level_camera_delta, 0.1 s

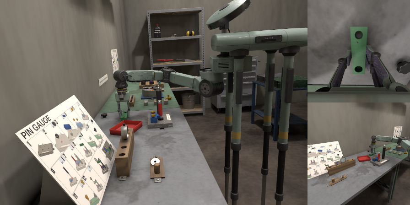R -213 425 1409, 0 100 0, -100 0 -4, 36. Base. Camera 446, -2 25 97, 100 7 0

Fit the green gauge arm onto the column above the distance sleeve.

R500474500500500500489 B500500500
